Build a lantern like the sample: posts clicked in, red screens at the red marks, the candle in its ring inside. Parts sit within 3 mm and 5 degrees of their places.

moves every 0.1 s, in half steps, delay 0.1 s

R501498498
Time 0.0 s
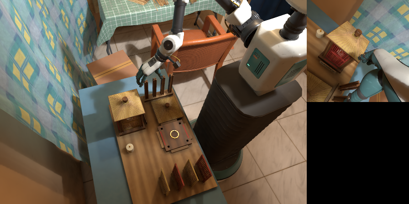C558 R497710411500600500409500459096t515488623i521606624m504606625r487607622l472604602e540604475

Rm500498500
Ri498500500m500481499r500489501l500498501
R504496498i496500500m500456485r500458494l502476507
Ri495500500m502445462r502437467l506446496
Rm502459456r503449447l507439468
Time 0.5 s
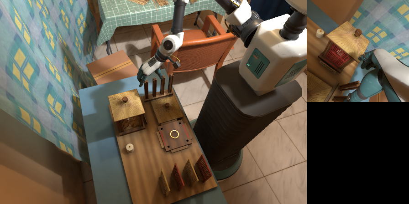C558 R497710411500600500409500459080t515488623i517606624m504561609r488563614l474577609e540604475

Ri498500500m502482469r502476457l505461455
Rl501488464
Rm500499494l500500486
Rm500500495r500500498l501500497
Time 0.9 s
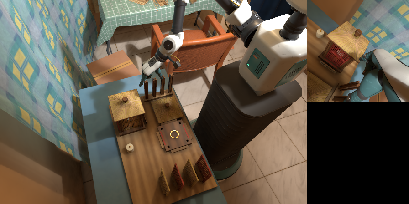C558 R497710411500600500409500459071t515488623i516605624m506543578r490539571l478538563e540604475

R501490498r501500498l501500498
R501476498r501500498e501484506
R504462498r500500498e501468503
R504456498l500501499e499460502
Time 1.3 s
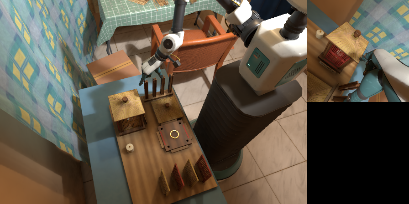C558 R497706411500600500409500459072t515488623i516605624m506544574r491539569l479538561e541600475

R504470498r500500499e496472502
Rr500501499l500501499
hold
Rr500501499
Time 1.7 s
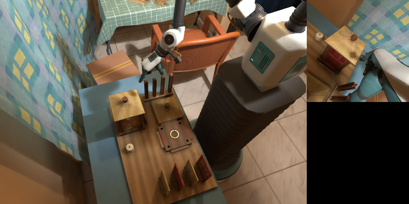C558 R497702411500600500409500459072t515488623i516605624m506544574r490539567l479539560e540596474

Rr500501499
hold
hold
hold
R501496498502498501500
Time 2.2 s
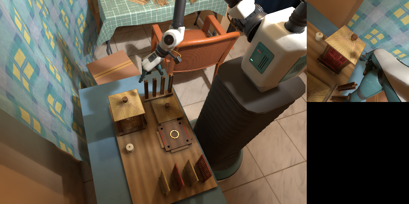C558 R497702411500600500409500459072t515488623i516605624m506544574r490540566l479539560e540596474

R500496500503498502500
R501498503505496503500
R502498504505494503500
R502498504508490503500
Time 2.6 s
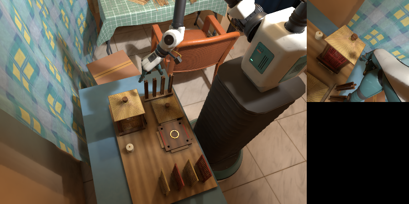C558 R497702411499600502410500457072t515488623i516605624m506544574r490540566l479539560e540596474

R501498506511488505500
R498498506513486506500
R499500509514486507500
R498500511516484508500
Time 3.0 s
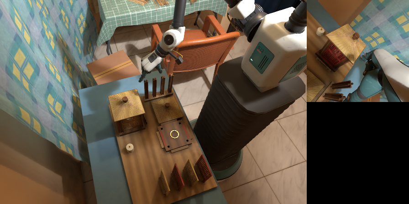C558 R496703413494599510414500449072t515488623i516605624m506544574r490540566l479539560e540597474

R500500512518482509500
R498500513519478508500
R498500513521476509500
R497498515523476508500
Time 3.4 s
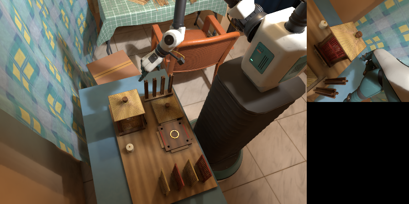C558 R495703417486597521422503437072t515488623i516605624m506544574r490540566l479539560e540597475

R496498517527474510500
R495496518527474510500
R497498519528472511500
R496496521531470511500
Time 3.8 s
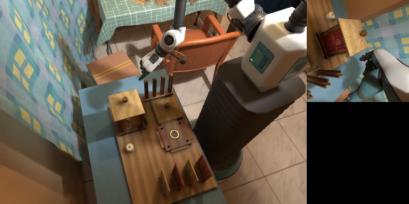C558 R493703421474590535435510425072t515488623i516605624m506544574r490540566l479539560e540598476

R494496520534468510500
R493494522534468510500
R493494522537466510500
R492494523538464508500
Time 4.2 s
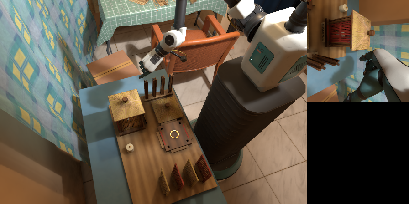C558 R491702426460579546449523417072t515488623i516605624m506544574r490540566l479539560e540598476

R490492522539464509500
R490490522539464509500
R493490522542462509500
R493488522543462507500
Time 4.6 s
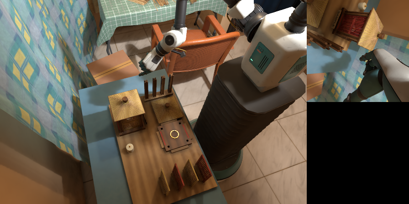C558 R488701431443563553469543415072t515488623i516605624m506544574r490540566l479539560e540599477

R491488521546460506500
R491486518546460506500
R491486518547460505500
R492486516548460503500
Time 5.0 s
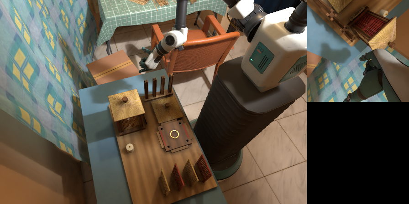C558 R485698436424541551490570429072t515488623i516605624m506544574r490540566l479539560e540601479

R492484516551460502500
R493486514549460501500
R492484512549460501500
R492486512550460500500
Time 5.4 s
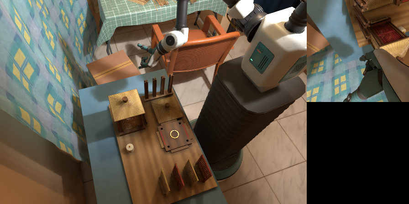C558 R483695439411524538505590456072t515488623i516605624m506544574r490540566l479539560e540602480

R493486510552460498500
R495486508552460498500
R497488505551460495500
R499490504551462495500
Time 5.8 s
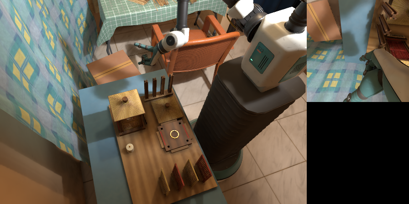C558 R481692440403515521513599489072t515488623i516605624m506544574r490540566l479539560e540603481

R499490504549464494500
R499490504550462492500
R499492502550462492500
R501494503549464491500
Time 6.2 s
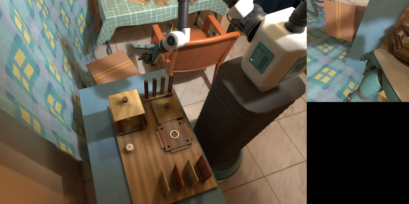C558 R480691440401516500515595527072t515488623i516605624m506544574r490540566l479539560e540604482

R502496501549466491500
R503496502547468490500
R504498501546468487500
R504500501545470486500
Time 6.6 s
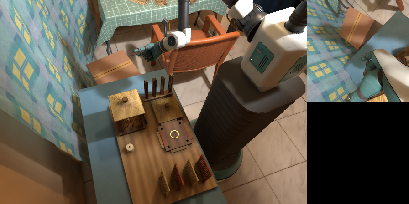C558 R480691441405526482510578562072t515488623i516605624m506544574r490540566l479539560e540605483

R504500501544470488500
R506502502543470490500
R508502503541472489500
R508502503538474486500
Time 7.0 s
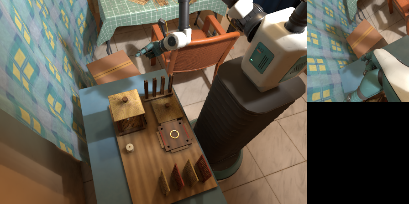C558 R482693441413540473499555583072t515488623i516605624m506544574r490540566l479539560e540606484

R508502503538476486500
R508502503535476487500
R508504503534478489500
R508502503531480489500
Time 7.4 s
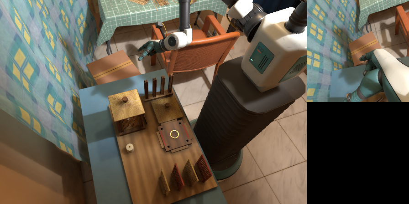C558 R483694442421553471490536593072t515488623i516605624m506544574r490540566l479539560e540606484

R508502503529482488500
R508502503527482489500
R507502504524484489500
R507502504523486491500
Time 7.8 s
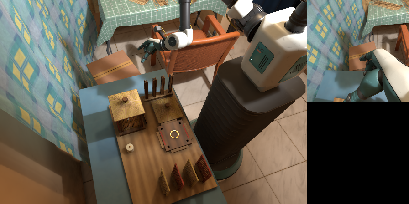C558 R485696443430566473478517596072t515488623i516605624m506544574r490540566l479539560e540607485

R507500504520488492500
R506502502517488492500
R506500502516490494500
R506500502513492494500
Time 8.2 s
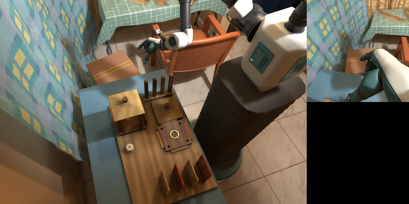C558 R486697444435572476472507596072t515488623i516605624m506544574r490540566l479539560e540607486

R504500501510494495500
R503498499508494495500
R504498498507496497500
hold
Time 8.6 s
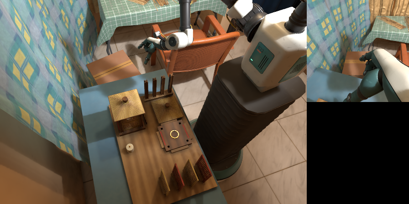C558 R486697445439576478467501594072t515488623i516605624m506544574r490540566l479539560e540608486

hold
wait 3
R502494497
hold
hold
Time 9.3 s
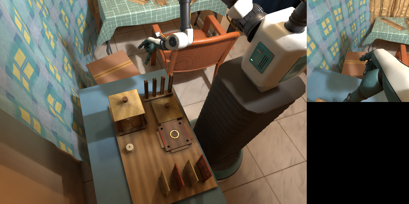C558 R487697445439576479467500594072t515488623i516605624m506544574r490540566l479539560e540607485

hold
R502490497496504502500
R501484498491508506500
R498480503482514512500
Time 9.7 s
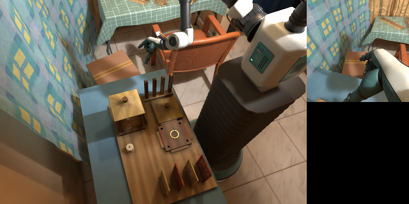C558 R487696445438575478469502595072t515488623i516605624m506544574r490540566l479539560e541607485

R493480510476520515500
R491478513472524517500
R490478515471526519500
R493480514471526519500
